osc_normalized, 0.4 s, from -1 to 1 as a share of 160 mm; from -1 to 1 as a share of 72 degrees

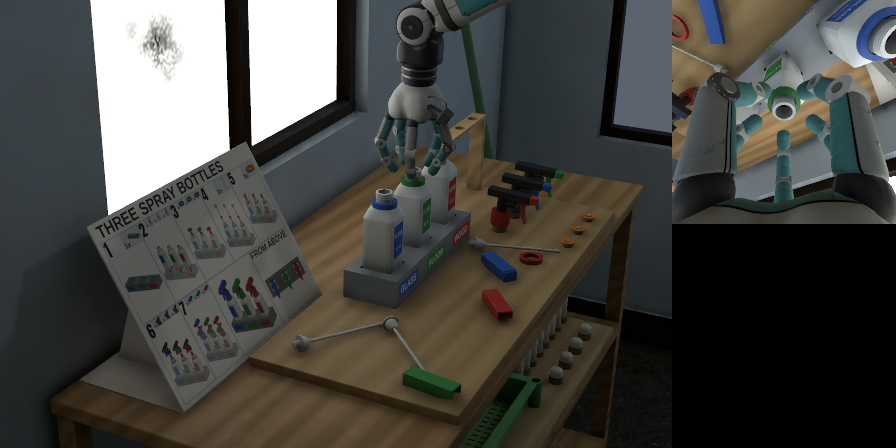R 675 -18 217, 2 -1 -100, 100 -3 2, 55, tips 0 -35 146, 34 -11 146, 21 29 147, -21 28 146, -33 -11 146. Base. Camera -51 1645 882, 43 -81 -40, -88 -47 1

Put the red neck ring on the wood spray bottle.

[-0.371, -0.135, 0.075, 0.006, 0.006, -0.007, 0.29, 0.000, 0.000, 0.000, 0.000, 0.000, 0.000, 0.000, 0.000, 0.000, 0.000, 0.000, 0.000, 0.000, 0.000, 0.000, 0.000, 0.000, 0.000]
